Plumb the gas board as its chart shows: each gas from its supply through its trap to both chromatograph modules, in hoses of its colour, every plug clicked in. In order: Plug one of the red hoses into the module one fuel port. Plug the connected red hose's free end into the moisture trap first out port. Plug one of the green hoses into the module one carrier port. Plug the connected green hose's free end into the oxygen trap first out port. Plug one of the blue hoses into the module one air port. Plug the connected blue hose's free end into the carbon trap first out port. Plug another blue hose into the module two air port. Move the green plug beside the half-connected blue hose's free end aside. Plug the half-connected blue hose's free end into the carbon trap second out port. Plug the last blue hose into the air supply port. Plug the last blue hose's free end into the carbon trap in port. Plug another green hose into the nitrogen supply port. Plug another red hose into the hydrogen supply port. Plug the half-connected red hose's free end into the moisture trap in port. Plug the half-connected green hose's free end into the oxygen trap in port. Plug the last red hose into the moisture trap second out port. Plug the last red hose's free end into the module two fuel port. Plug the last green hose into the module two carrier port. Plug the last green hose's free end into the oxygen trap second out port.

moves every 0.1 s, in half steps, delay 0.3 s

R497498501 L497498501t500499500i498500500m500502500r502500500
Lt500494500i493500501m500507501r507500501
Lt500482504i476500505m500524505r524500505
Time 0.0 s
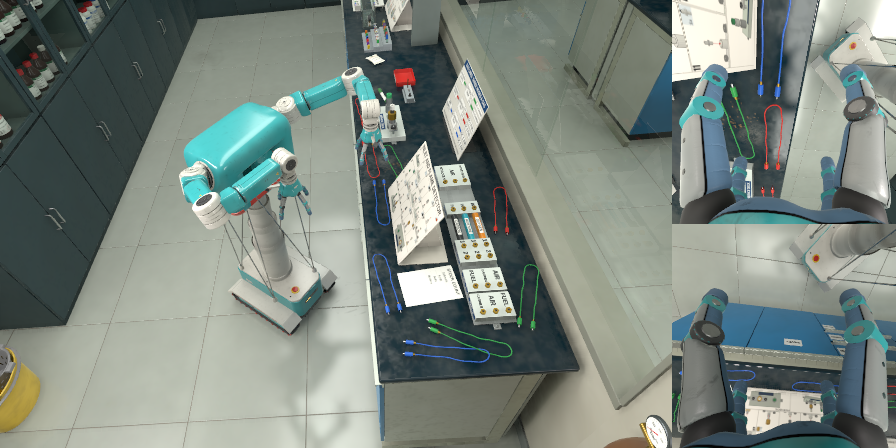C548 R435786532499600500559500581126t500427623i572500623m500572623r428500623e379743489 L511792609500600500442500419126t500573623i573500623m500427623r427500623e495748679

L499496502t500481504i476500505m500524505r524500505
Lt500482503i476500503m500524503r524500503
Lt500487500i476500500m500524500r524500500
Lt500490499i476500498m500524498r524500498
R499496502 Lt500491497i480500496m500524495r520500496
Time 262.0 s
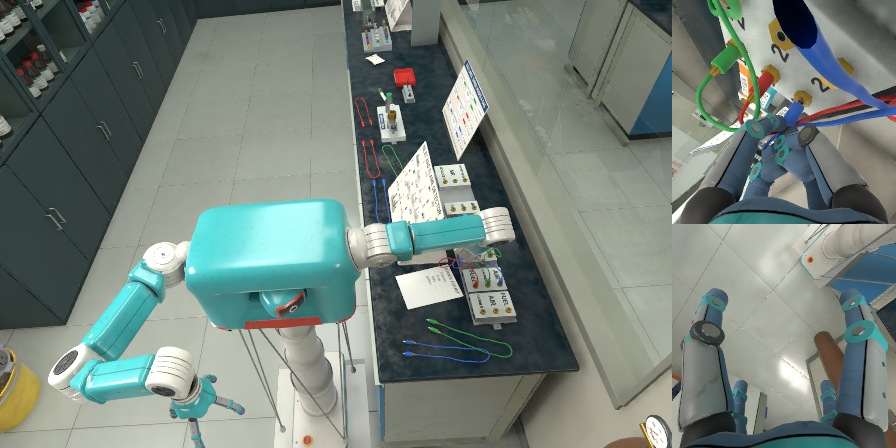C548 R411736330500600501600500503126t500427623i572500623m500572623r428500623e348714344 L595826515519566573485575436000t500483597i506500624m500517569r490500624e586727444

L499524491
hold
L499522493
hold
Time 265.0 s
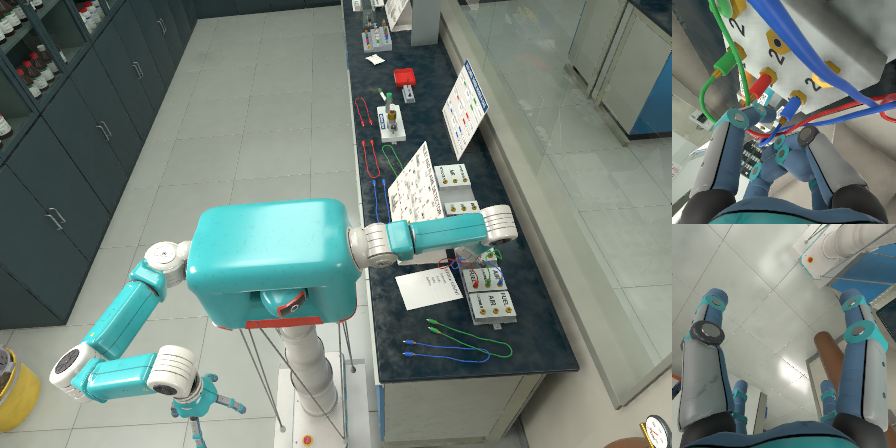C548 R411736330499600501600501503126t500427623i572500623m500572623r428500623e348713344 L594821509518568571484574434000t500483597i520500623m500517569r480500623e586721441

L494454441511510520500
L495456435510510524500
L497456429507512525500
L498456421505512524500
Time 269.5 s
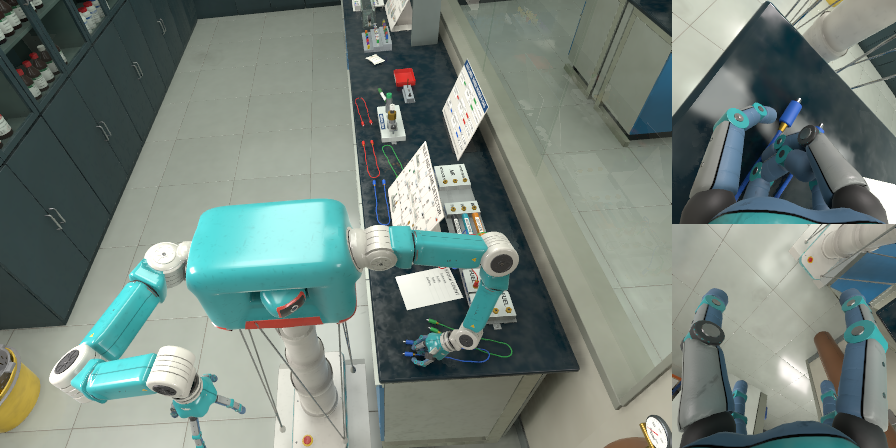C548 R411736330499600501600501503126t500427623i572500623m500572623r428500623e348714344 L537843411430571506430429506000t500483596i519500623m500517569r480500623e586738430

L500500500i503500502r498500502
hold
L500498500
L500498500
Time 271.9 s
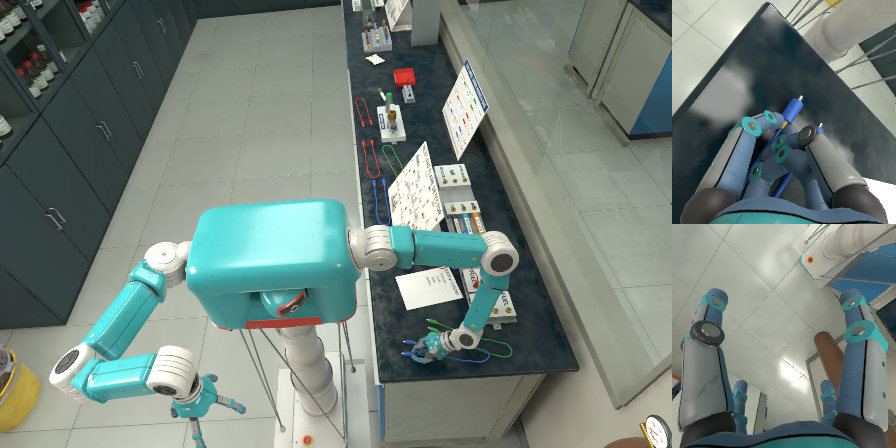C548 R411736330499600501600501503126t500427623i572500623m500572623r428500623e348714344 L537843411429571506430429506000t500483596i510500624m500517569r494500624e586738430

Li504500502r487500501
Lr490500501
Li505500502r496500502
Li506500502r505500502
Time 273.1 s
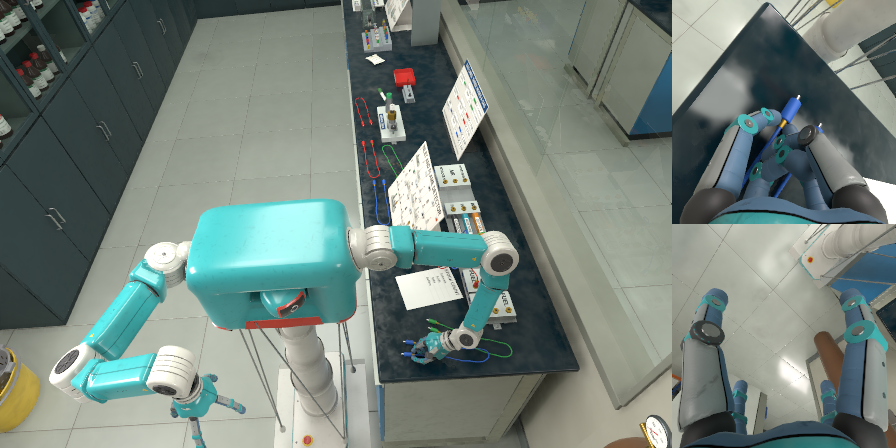C548 R411736330499600501600501503126t500427623i572500623m500572623r428500623e348714344 L537843411429571506430429506000t500483596i513500625m500517569r495500624e586738430

L498500504i492500498r490500500
L497498503r493500501
Li499500499
Li504500501r499500502
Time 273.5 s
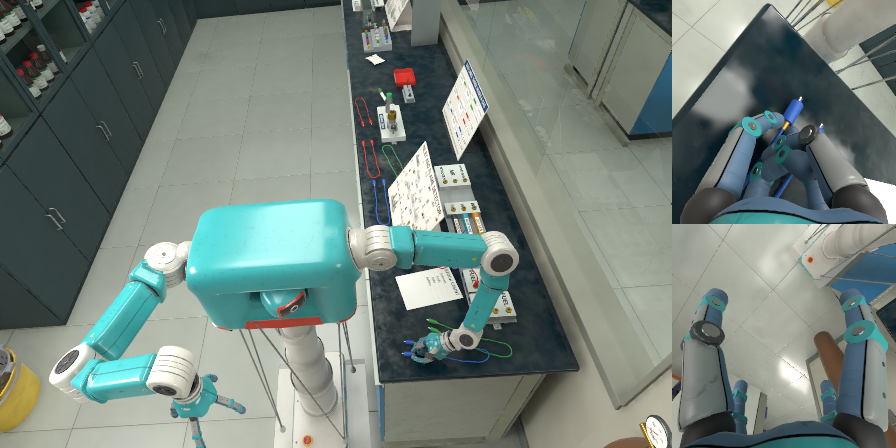C548 R411736330499600501600501503126t500427623i572500623m500572623r428500623e348714344 L537843410429571506430429506000t500483596i507500624m500517569r488500624e586738430

Li505500502r503500502
Li505500501r508500500
Li499500499r505500499
Lr514500495
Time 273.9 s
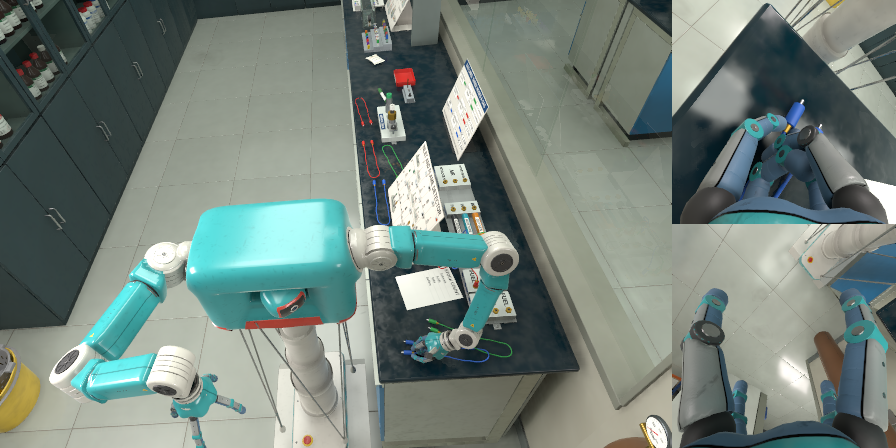C548 R411736330499600501600501503126t500427623i572500623m500572623r428500623e348714344 L537843411430571506430429506000t500483596i508500624m500517569r486500625e586738430

hold
Li497500499r511500496
Li493500498r510500496
Li490500496
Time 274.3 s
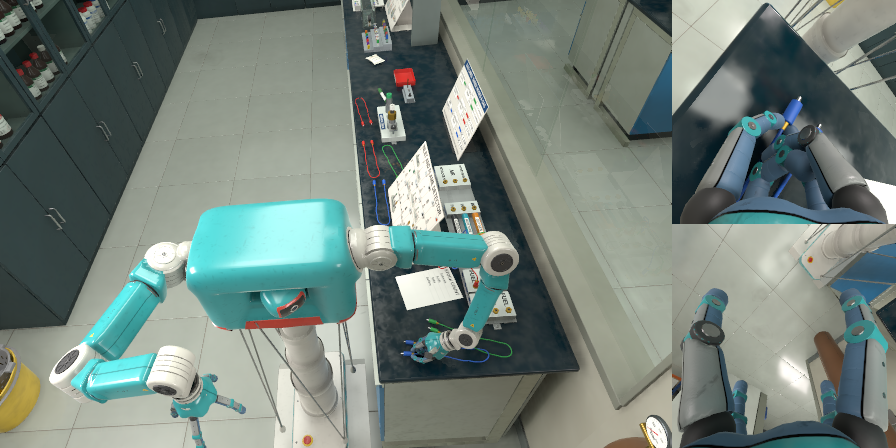C548 R411736330499600501600501503126t500427623i572500623m500572623r428500623e348714344 L537843411429571506430429506000t500483597i510500624m500517569r493500625e586738430

Li487500494r511500495
Li485500492
Li485500491
hold
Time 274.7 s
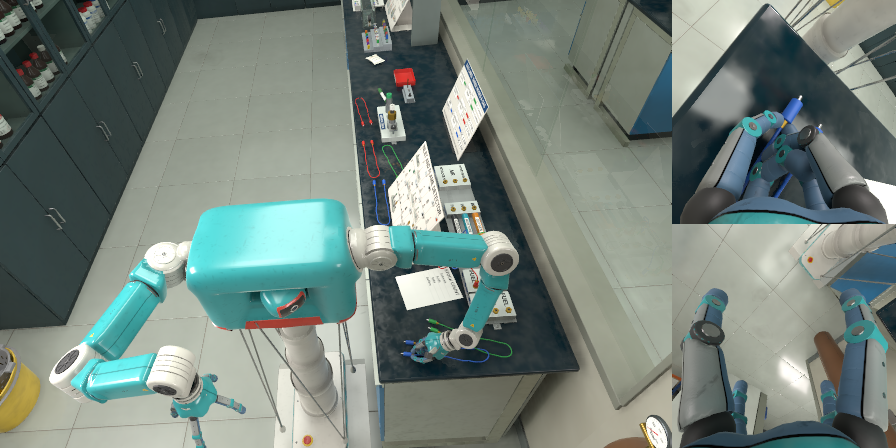C548 R411736330499600501600501503126t500427623i572500623m500572623r428500623e348714344 L537843411429571506430429506000t500483596i509500625m500517569r494500625e586738430

hold
L499492502
L499482502
L499470502
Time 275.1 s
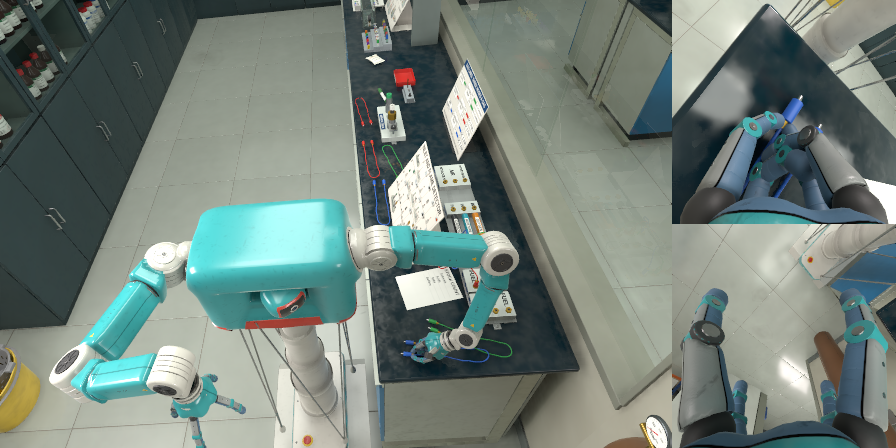C548 R411736330499600501600501503126t500427623i572500623m500572623r428500623e348714344 L537843411429571506430429506000t500483596i509500624m500517569r494500625e586737430

L499466502
L499476502
hold
hold
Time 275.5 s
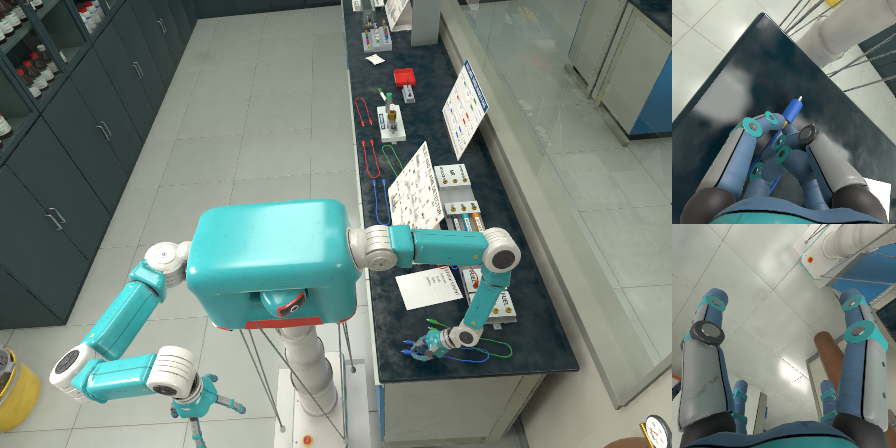C548 R411736330499600501600501503126t500427623i572500623m500572623r428500623e348714344 L537838411430571506430429506000t500483596i508500624m500517569r493500626e587732430

hold
L500510500
L500522500
L500524500
L502520501
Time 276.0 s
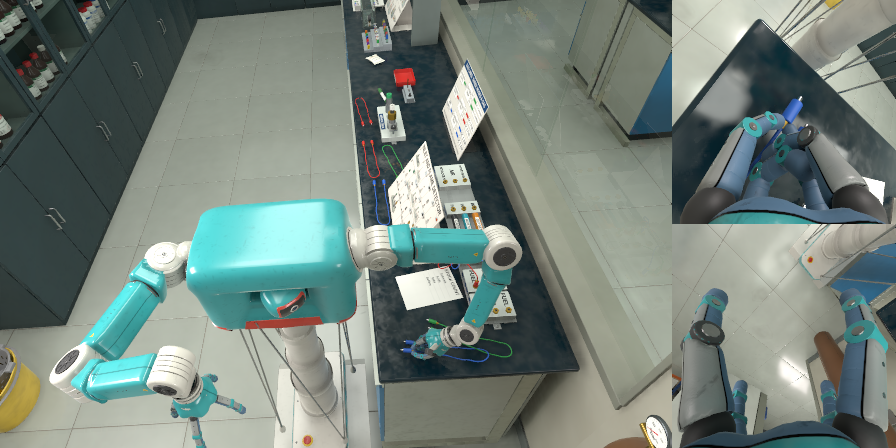C548 R411736330499600501600501503126t500427623i572500623m500572623r428500623e348714344 L537837411430571506430429506000t500483596i508500624m500516569r493500626e587733430

L499510502
L499502502
hold
hold
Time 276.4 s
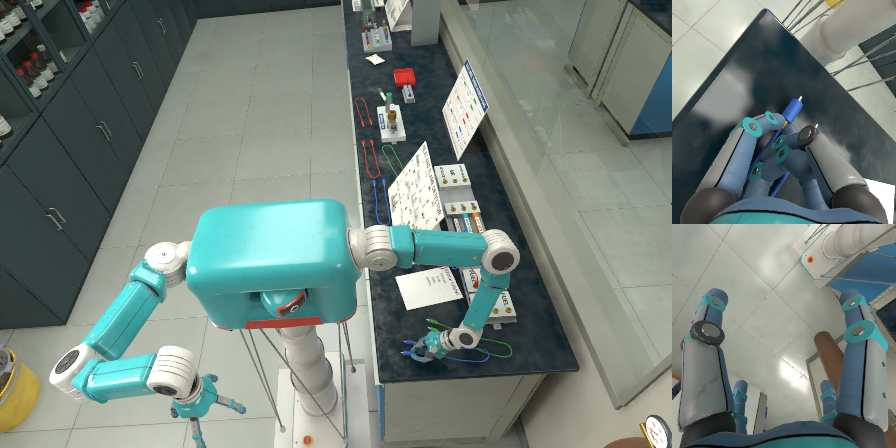C548 R411736330499600501600501503126t500427623i572500623m500572623r428500623e348714344 L537842411429571506430429506000t500483596i508500624m500517569r493500626e586737430

Li510500500r490500501
hold
Li510500500r490500501
Li510500500r490500500
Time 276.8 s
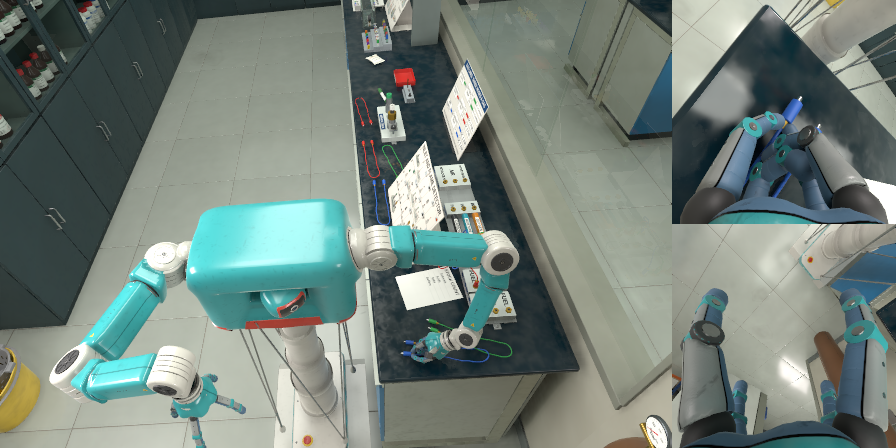C548 R411736330499600501600501503126t500427623i572500623m500572623r428500623e348714344 L537842411429571506430429506000t500483596i510500623m500516569r491500626e586737430

Li505500500r493500499
Li502500500r496500498
Lr499500498
Lr500500498
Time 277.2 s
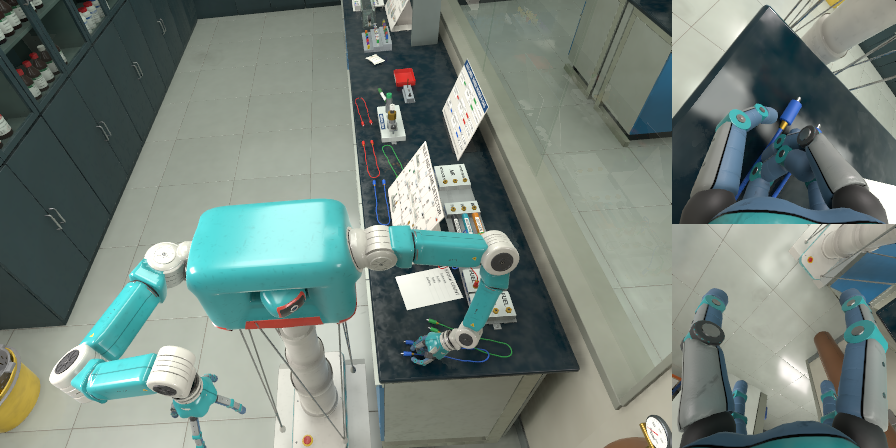C548 R411736330499600501600501503126t500427623i572500623m500572623r428500623e348714344 L537842411429571506430429506000t500483596i520500623m500517569r481500626e586737430

hold
hold
L502482501
L506468500500502500500
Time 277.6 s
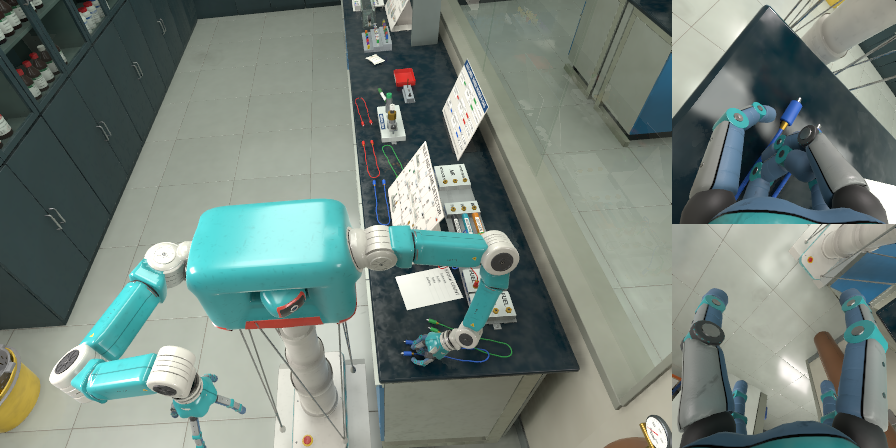C548 R411736330499600501600501503126t500427623i572500623m500572623r428500623e348714344 L537842411429571506430429506000t500483596i520500623m500517569r480500623e586737430

L511472500
L511482500
L512490498
L512494498
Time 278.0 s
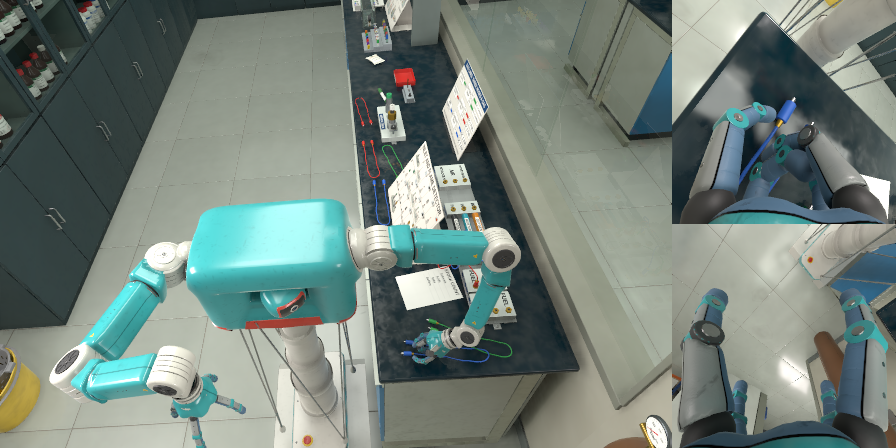C548 R411736330499600501600501503126t500427623i572500623m500572623r428500623e348714344 L538838411430571507430429507000t500483596i520500623m500517569r480500623e587733430

L506496500
hold
hold
hold
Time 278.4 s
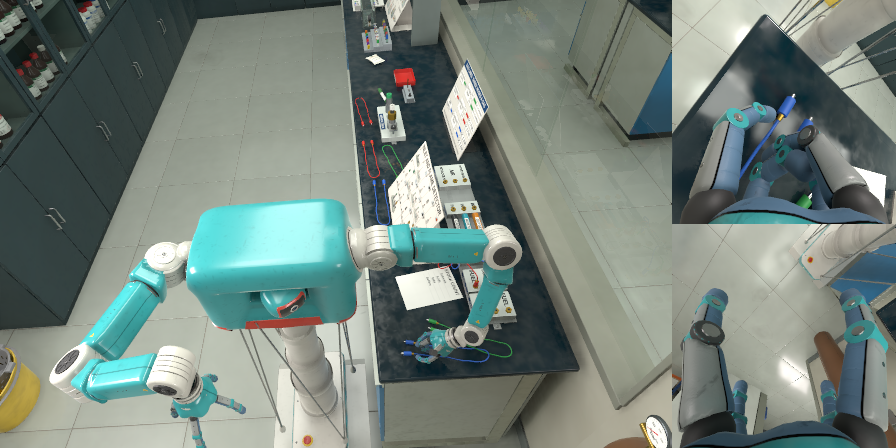C548 R411736330499600501600501503126t500427623i572500623m500572623r428500623e348714344 L540837410430571507430429507000t500483596i520500623m500517569r480500623e587731431

L490502502
L482506506500498500500
L482510506e499512493
L488514503
L493518501
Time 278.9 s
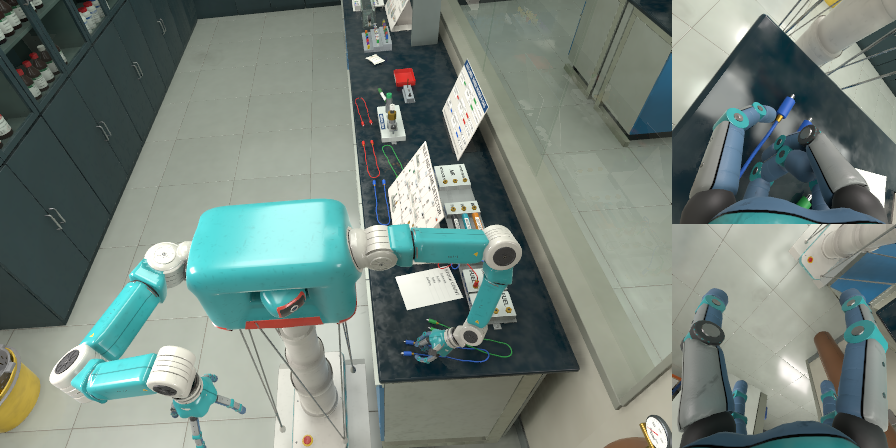C548 R411736330499600501600501503126t500427623i572500623m500572623r428500623e348714344 L538838411429571506430429506000t500483596i520500623m500517569r480500623e587732431

L497520503
L497518503
L499514502
hold
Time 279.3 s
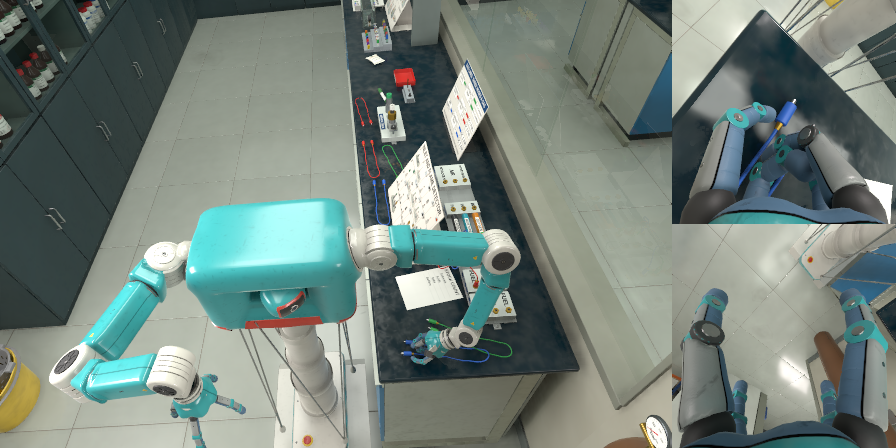C548 R411736330499600501600501503126t500427623i572500623m500572623r428500623e348713344 L536842411429571506430429506000t500483596i520500623m500517569r480500623e587736430

L502502501501498498500
Li501500500
hold
Li502500501
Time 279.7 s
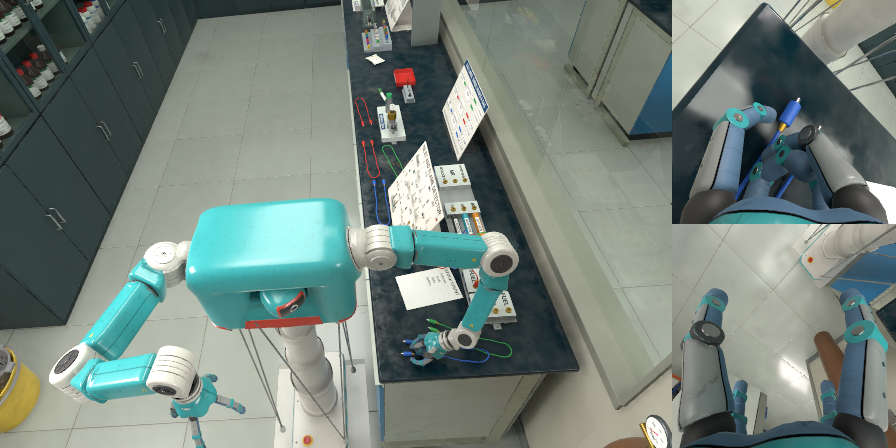C548 R411736330499600501600501503126t500427623i572500623m500572623r428500623e348713344 L536843411429570506430429506000t500483597i519500623m500517569r480500623e586738430

L502500501
L503498499r499500501
hold
L500498500500502500500i501500501r499500500
L500498500r500500499
Li501500500
Lr509500500
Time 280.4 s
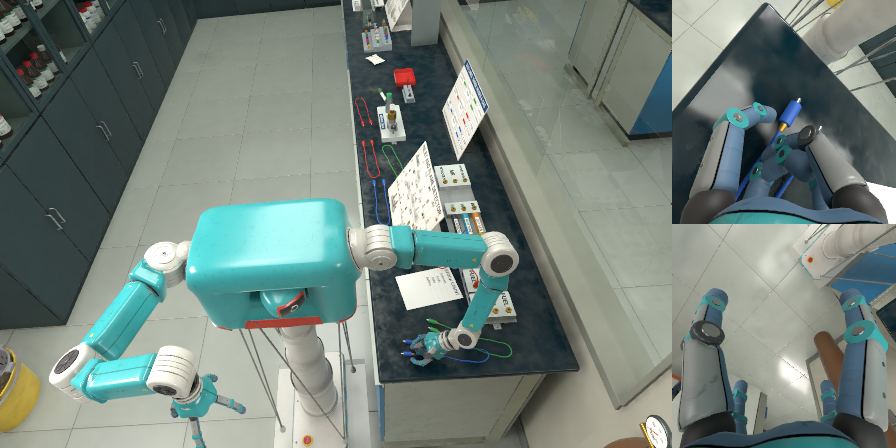C548 R411736330499600501600501503126t500427623i572500623m500572623r428500623e348713344 L536843411429571506430429505000t500483596i520500623m500517569r480500623e586738429

Li490500501r510500501
Li490500501r510500501
Li491500500r510500500
Lr507500499
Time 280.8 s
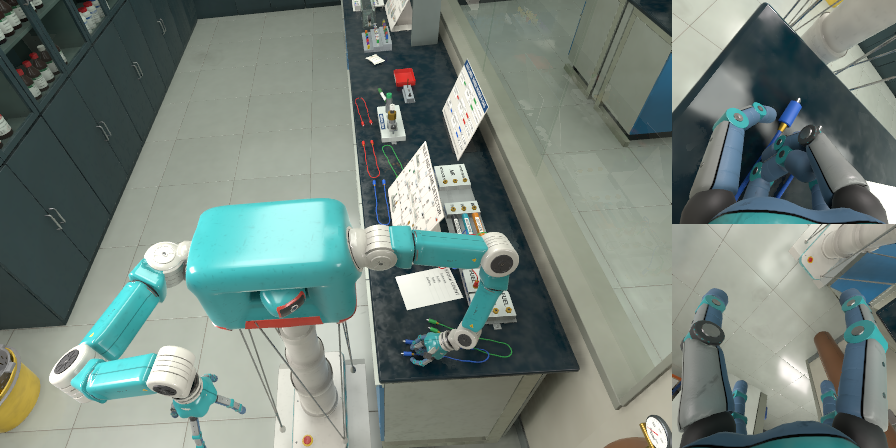C548 R411736330499600501600501503126t500427623i572500623m500572623r428500623e348713344 L536843411429571506430429506000t500483596i519500624m500517569r485500624e586738429

Lr506500498
hold
Lr504500497
Lr503500497
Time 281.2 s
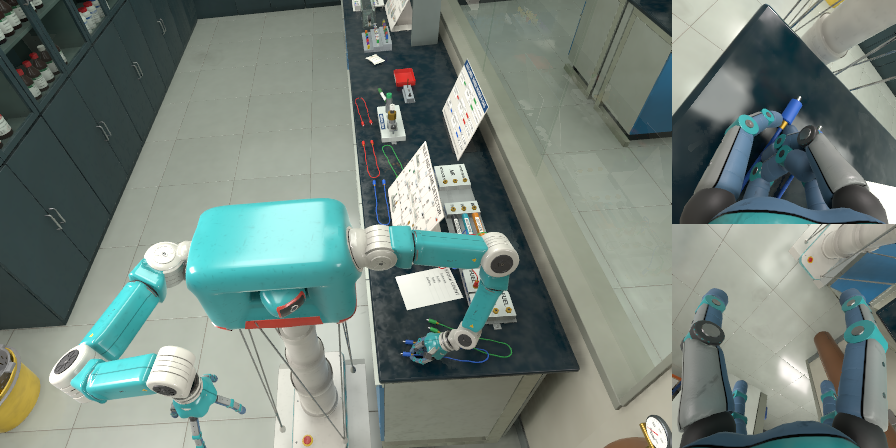C548 R411736330499600501600501503126t500427623i572500623m500572623r428500623e348713344 L536843411429571506430429506000t500483596i512500624m500517569r493500624e586738429

hold
Lr501500498
Lr501500499
Lr500500501
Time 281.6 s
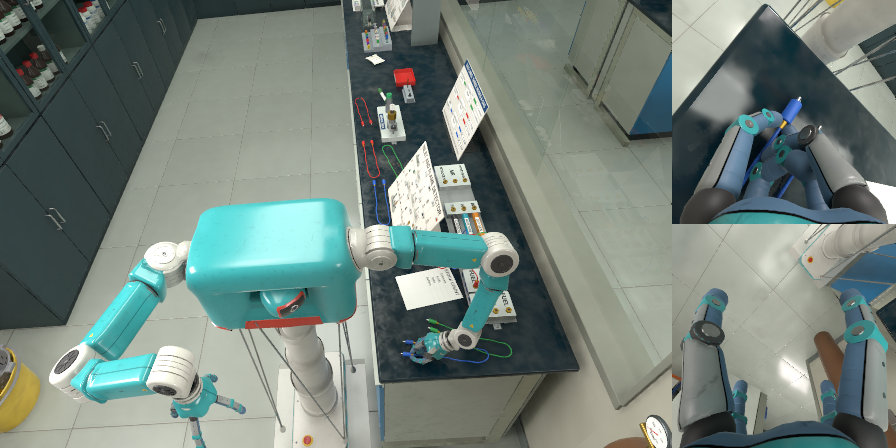C548 R411736330499600501600501503126t500427623i572500623m500572623r428500623e348713344 L536843411429571506430429506000t500483596i512500624m500517569r494500622e586738429

Lr500500502
Li498500498r491500500
Li499500497r490500500
Li504500498r490500500
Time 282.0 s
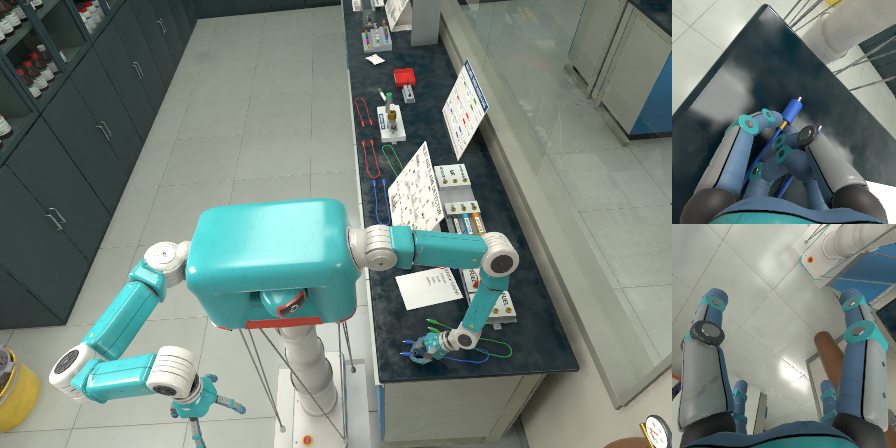C548 R411736330499600501600501503126t500427623i572500623m500572623r428500623e348713344 L536843411429571506430429506000t500483596i512500624m500517569r493500623e586738429

Li503500500r496500500
Li503500501r501500500
hold
Li500500501
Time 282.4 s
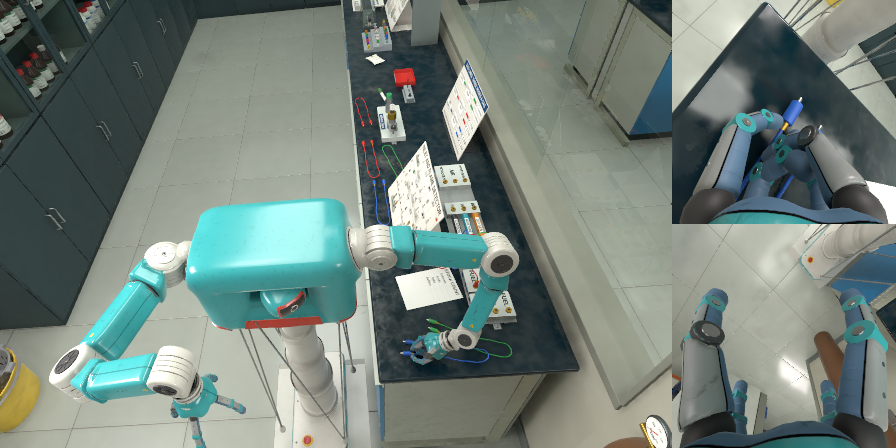C548 R411736330499600501600501503126t500427623i572500623m500572623r428500623e348713344 L536843411429571506430429506000t500483596i513500622m500517569r484500623e586738429

hold
hold
hold
hold
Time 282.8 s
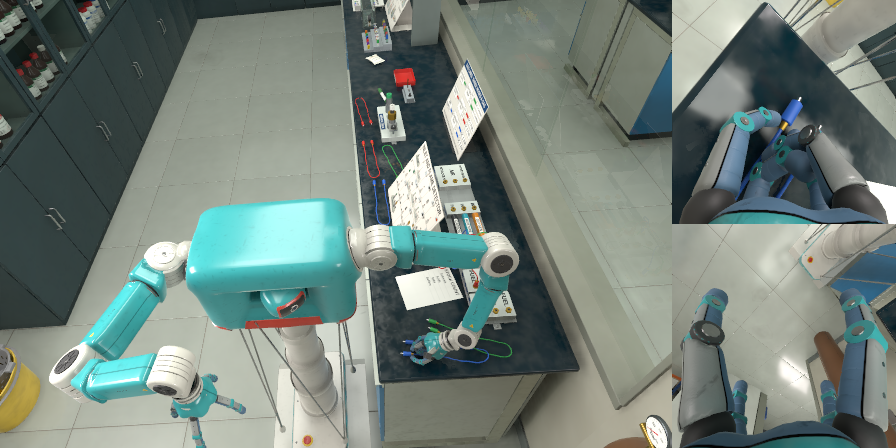C548 R411736330499600501600501503126t500427623i572500623m500572623r428500623e348713344 L536843411429571506430429506000t500483596i513500623m500517569r486500623e586738429

L499498502
Li501500501
hold
Li501500500
hold
Lr507500501
Li494500500
Li490500500r506500500
L500498500i492500500r508500499
Li494500499r509500498
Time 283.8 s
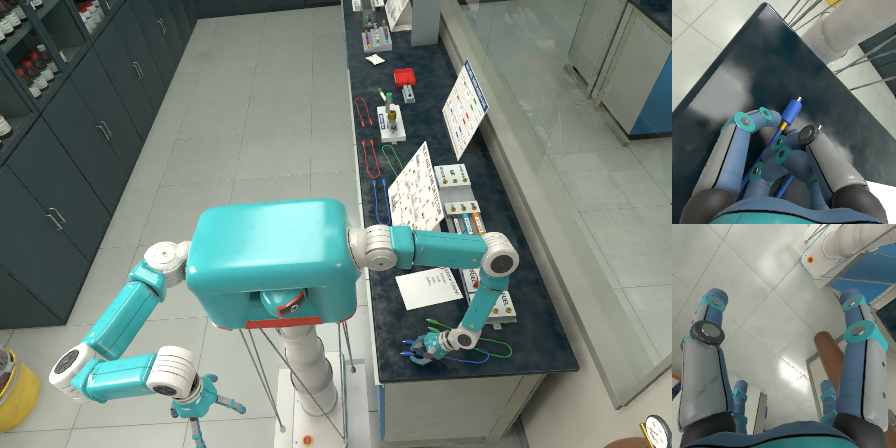C548 R411736330499600501600501503126t500427623i572500623m500572623r428500623e348713344 L536843411429571506430429506000t500483597i514500623m500517569r488500624e586738429

Li493500497r511500496
Li492500496r511500494
Li491500494r508500494
Lr504500496
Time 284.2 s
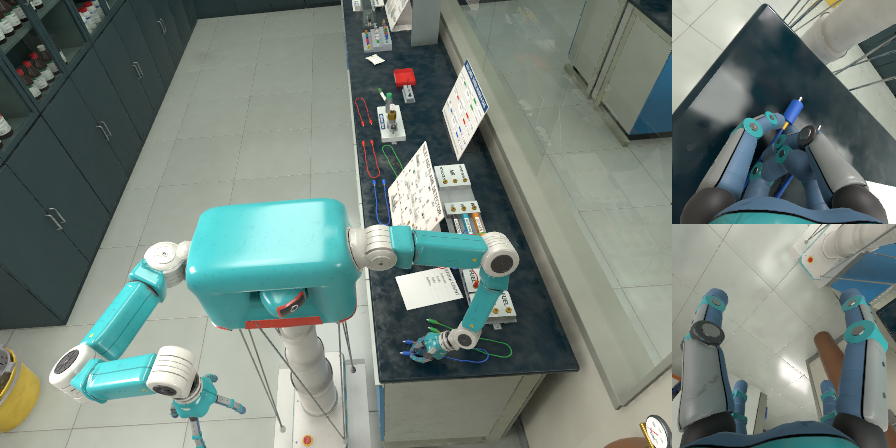C548 R411736330499600501600501503126t500427623i572500623m500572623r428500623e348713344 L536843411429571506430429506000t500483596i509500625m500517569r492500625e586737429

Li491500494r502500497
Li490500493r503500496
Li490500493r506500495
hold
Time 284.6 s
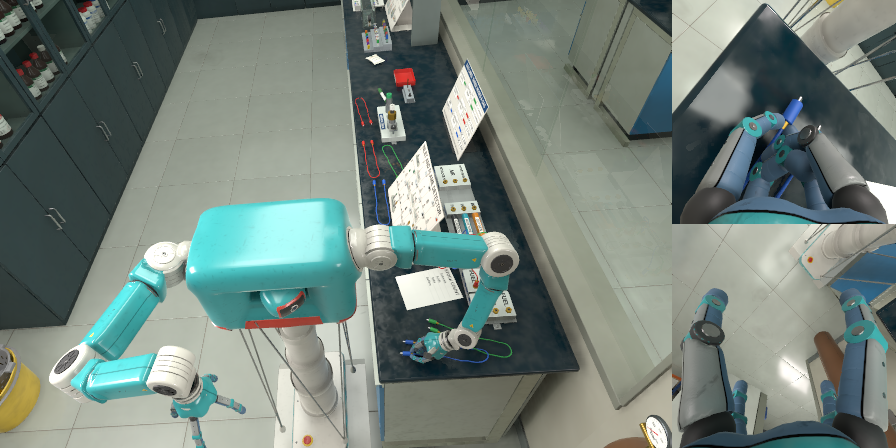C548 R411736330499600501600501503126t500427623i572500623m500572623r428500623e348713344 L536843411429571506430429506000t500483596i508500624m500517569r492500624e586738429

Li508500500r498500500
Li510500500r497500501
Li510500500r495500502
Li507500501r497500501
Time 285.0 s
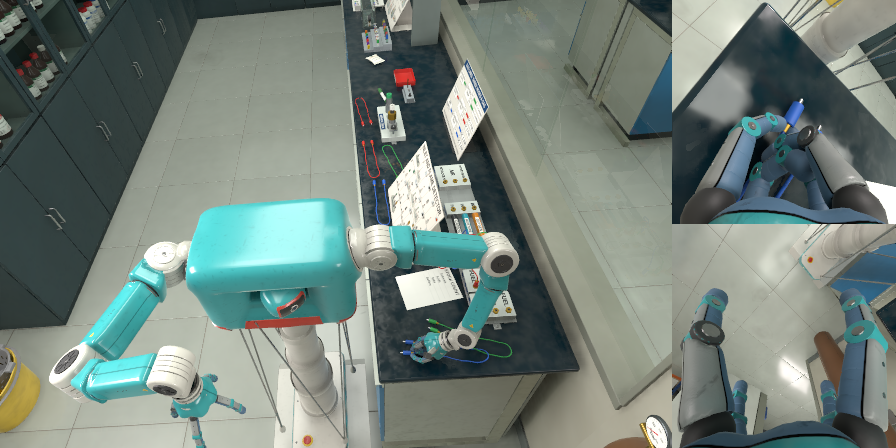C548 R411736330499600501600501503126t500427623i572500623m500572623r428500623e348713344 L536843411430571506430429506000t500483596i506500622m500516569r490500623e586738429

Li501500501r499500500
Li498500501r500500499
hold
hold
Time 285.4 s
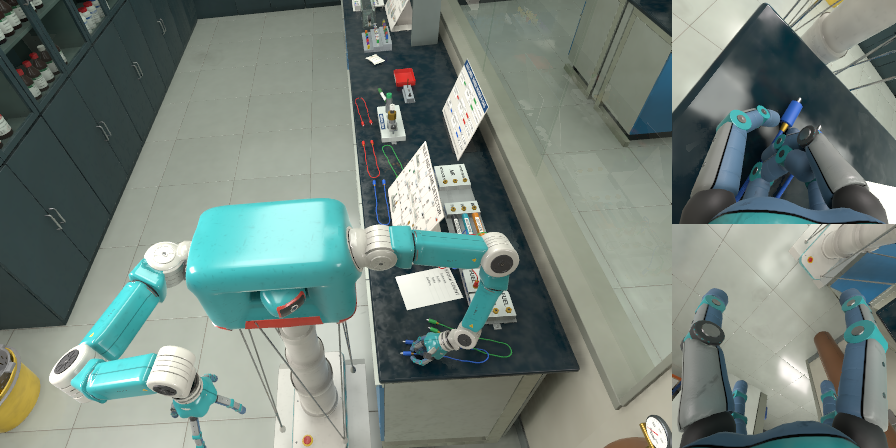C548 R411736330499600501600501503126t500427623i572500623m500572623r428500623e348713344 L536843411429571506430429506000t500483596i516500622m500517569r487500624e586738429

hold
hold
L497498501
hold
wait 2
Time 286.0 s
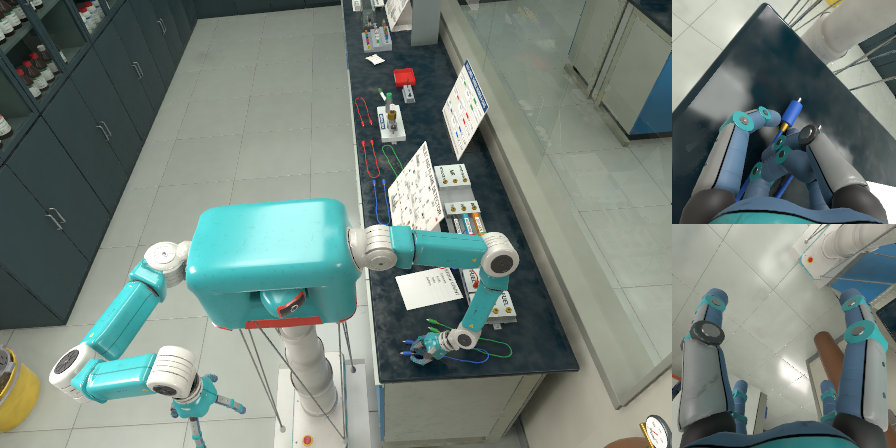C548 R411736330499600501600501503126t500427623i572500623m500572623r428500623e348713344 L536843411429571506430429506000t500483596i514500623m500517569r487500623e586738429

Li493500501r506500501
hold
Lr506500500
Li492500498r507500498
Li490500497r508500497
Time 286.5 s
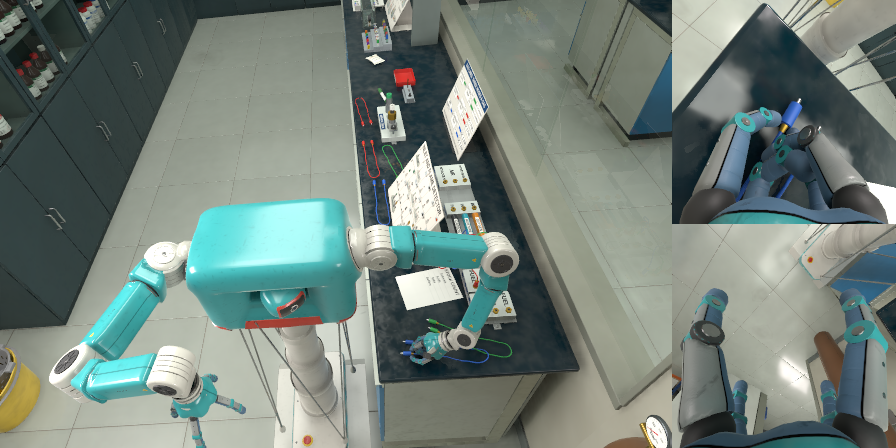C548 R411736330499600501600501503126t500427623i572500623m500572623r428500623e348713344 L536843411429571506430429506000t500483596i511500624m500517569r490500624e586738429

L499498502i489500496r509500496
Li488500494r510500494
Li489500493r512500493
Li492500494r511500493
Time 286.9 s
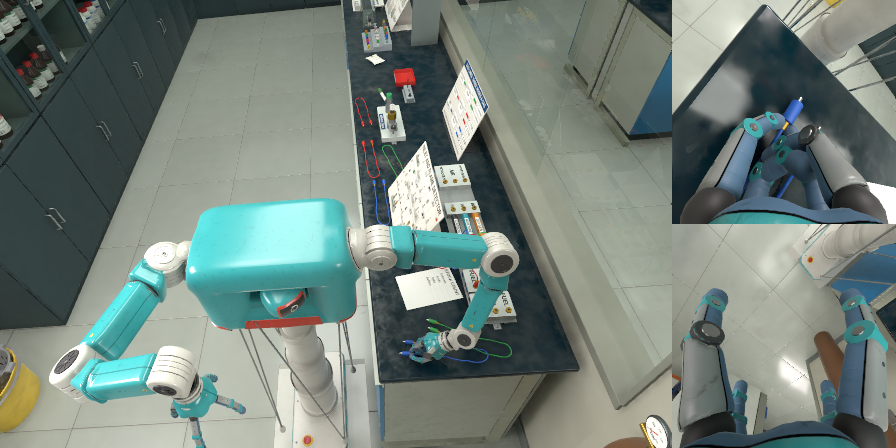C548 R411736330499600501600501503126t500427623i572500623m500572623r428500623e348713344 L536843411429571506430429506000t500483596i507500625m500517569r492500625e586738429

Li494500495r512500492
Li494500495
Li492500494r512500492
L500496500i490500493
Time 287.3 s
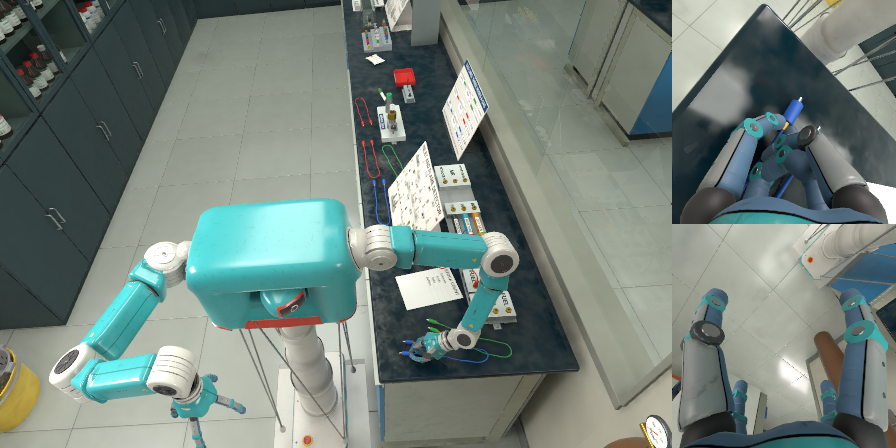C548 R411736330499600501600501503126t500427623i572500623m500572623r428500623e348713344 L536843411429571506430429506000t500483596i508500624m500517569r493500623e586738429

L500490500
L500482500
L499472502
L499466502
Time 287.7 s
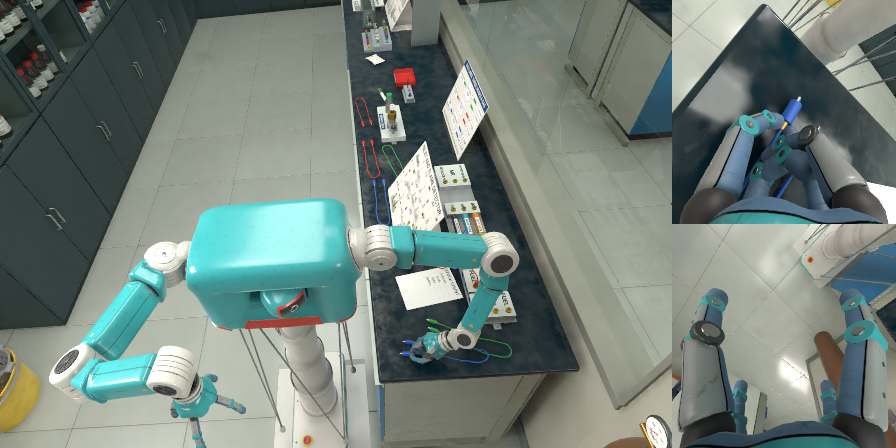C548 R411736330499600501600501503126t500427623i572500623m500572623r428500623e348713344 L536842411429571506430429506000t500483596i510500623m500517569r494500622e586737429

L501476503
hold
hold
L500498500
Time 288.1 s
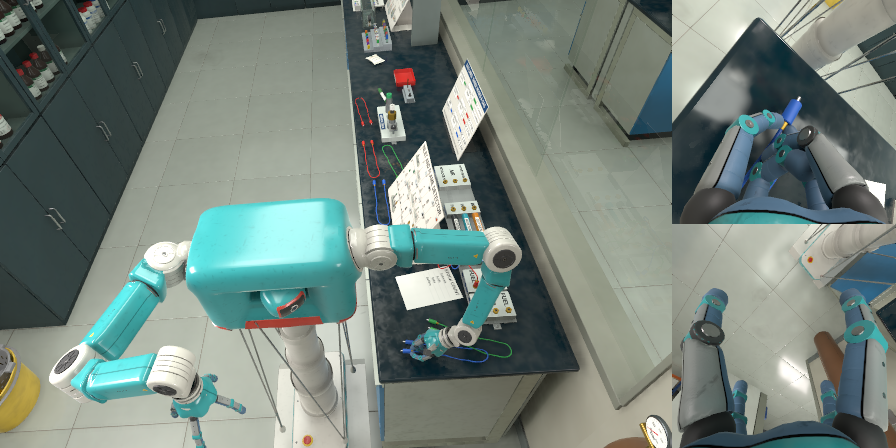C548 R411736330499600501600501503126t500427623i572500623m500572623r428500623e348713344 L536837411430571506429429506000t500483596i510500623m500516569r494500622e587732430

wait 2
L499480502501496498500
L499464502503490497500
L501468503509478495500
L501482503516462494500
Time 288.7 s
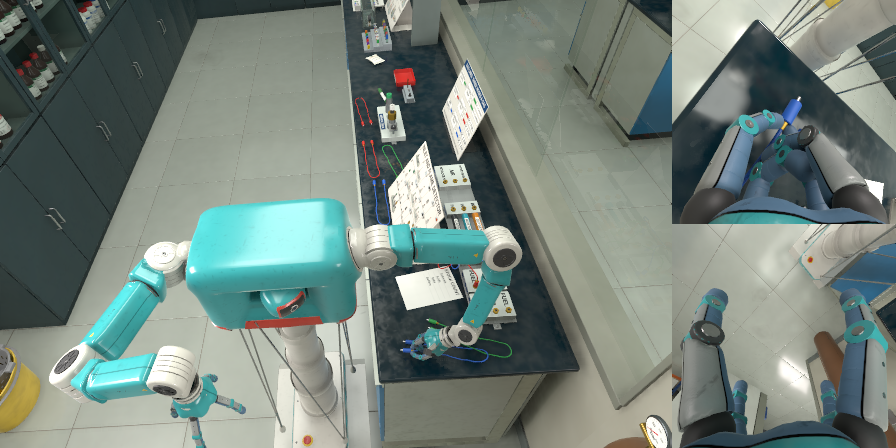C548 R411736330499600501600501503126t500427623i572500623m500572623r428500623e348713344 L536835411430571506429430505000t500483596i510500623m500517569r494500622e587730430

L504492506522446494500
L506496507524436495500
L510500508525432497500
L511502509525428502500
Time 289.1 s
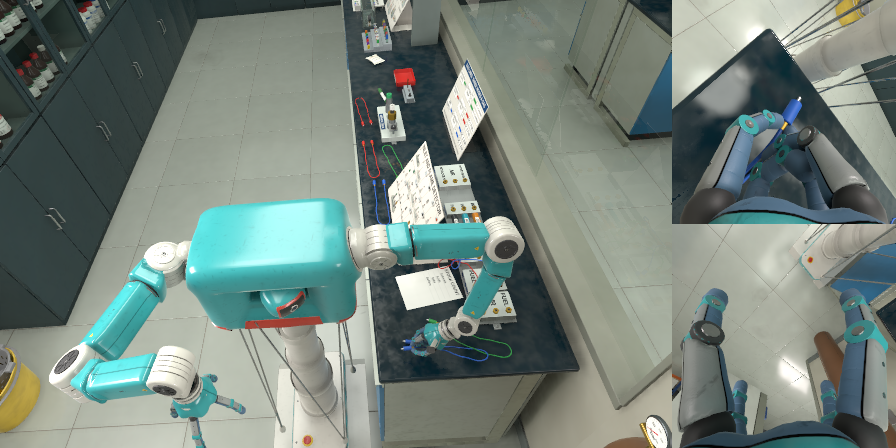C548 R411736330499600501600501503126t500427623i572500623m500572623r428500623e348713344 L536831411433574495429434477000t500483596i510500623m500516569r494500622e587723432

L513504510525426508500
L515504511523424512500
L517506511522426514500e494506539
Re500500500 L517508511522428516500e493512538
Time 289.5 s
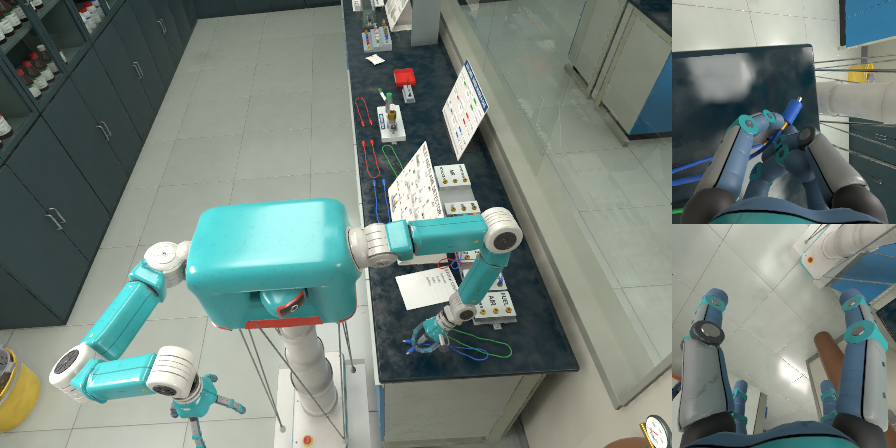C548 R411736330499600501600501503126t500427623i572500623m500572623r428500623e348713344 L539832412440576475454442433000t500483596i510500623m500516569r494500622e587722439

L519508506520428519500
L524506506520428524500
L529502503519430527500
L535498500517434527500
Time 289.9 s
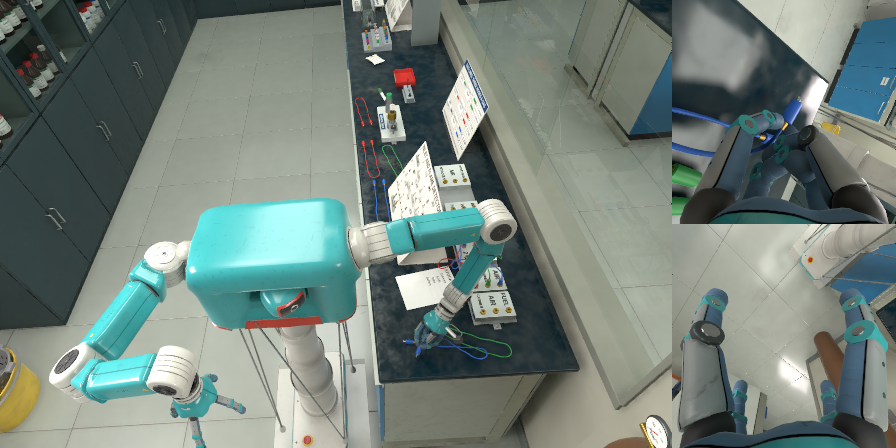C548 R411736330499600501600501503126t500427623i572500623m500572623r428500623e348713344 L543834414450575457505453412000t500483596i510500623m500517569r494500622e585724448

L537496494517436527500
L540494493516436529500
L545490491515436530500
L550486489514438530500
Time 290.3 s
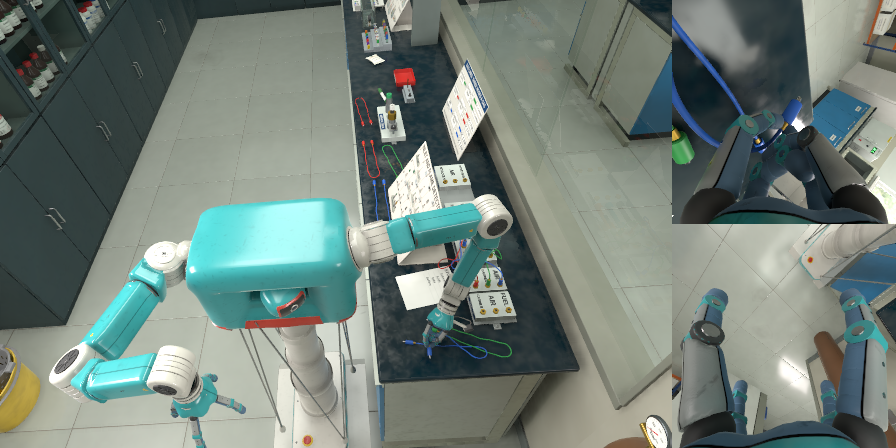C548 R411736330499600501600501503126t500427623i572500623m500572623r428500623e348713344 L550834413461573444557471423000t500483596i510500623m500516569r494500622e584724452

L555484484513438531500
L560484482513438531500
L563480479511438531500
L563478479511440531500
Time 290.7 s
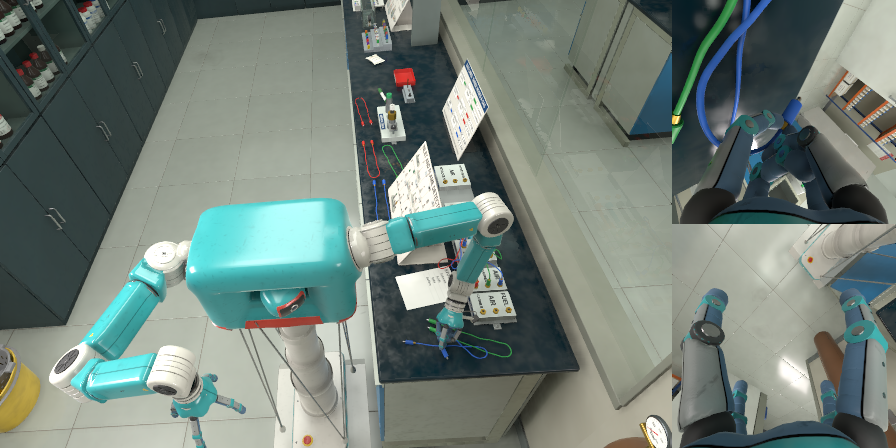C548 R411736330499600501600501503126t500427623i572500623m500572623r428500623e348713344 L561832410474572436591496458000t500483596i510500623m500517569r494500622e585722450

L567476476509442530500
L570474473507442529500
L572474474507442529500
L571474476505442528500
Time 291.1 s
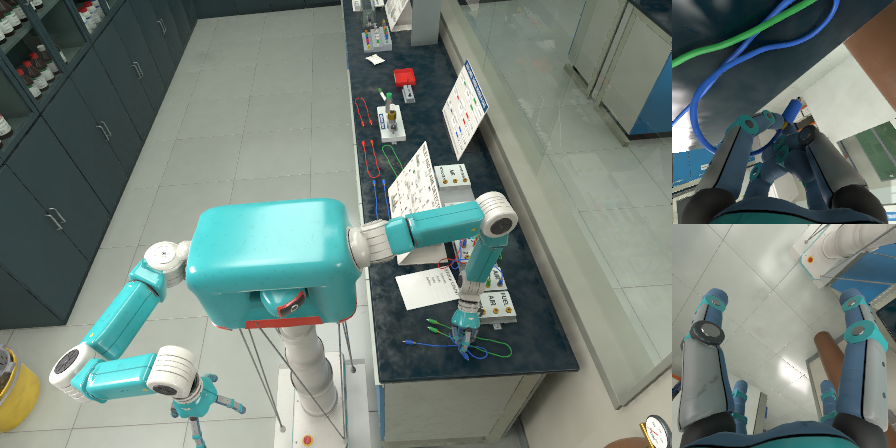C548 R411736330499600501600501503126t500427623i572500623m500572623r428500623e348713344 L576827405487573433598520503000t500483596i510500623m500517569r494500622e585716445

L567472480504442528500
L562472487504442526500
L559472494503440525500
L556472500500436526500
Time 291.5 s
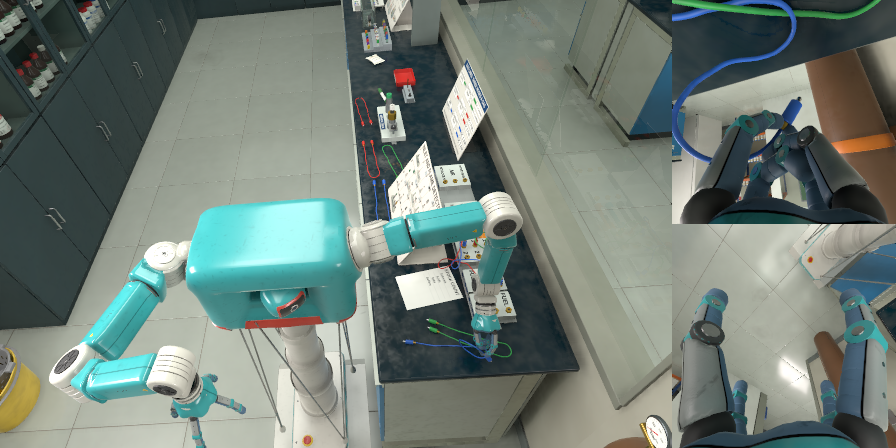C548 R411736330499600501600501503126t500427623i572500623m500572623r428500623e348713344 L593821399503575434577541549000t500483596i510500623m500516569r494500622e585710439

L551472508498436525500
L543472516497436523500
L536472528495434522500
L529472538491432520500
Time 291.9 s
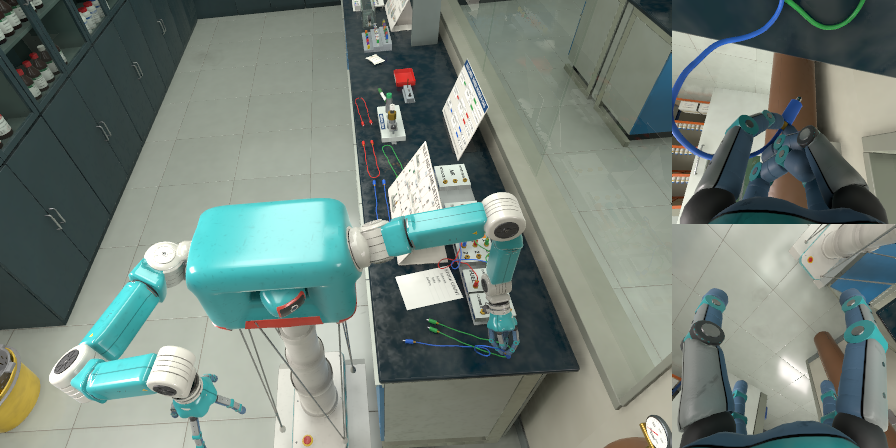C548 R411736330499600501600501503126t500427623i572500623m500572623r428500623e348713344 L604816399517577438543551575000t500483596i510500623m500517569r494500622e584703432

L520472552490432518500
L510474563489436515500
L499476575486440512500e496488500
L490478585484442508500e499496513
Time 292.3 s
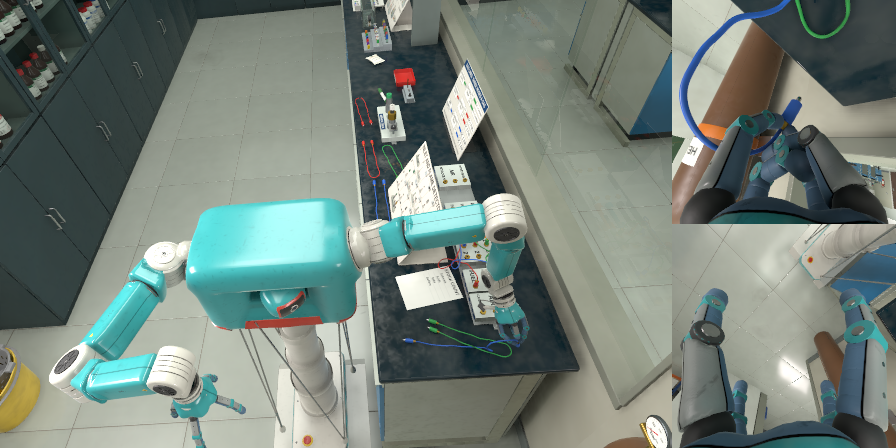C548 R411736330499600501600501503126t500427623i572500623m500572623r428500623e348713344 L612810409537578449487559580000t500483596i510500623m500516569r494500622e582698425

L485484587480442507500
L485492587481444505500
L486506585480448502500
L487520577480454500500
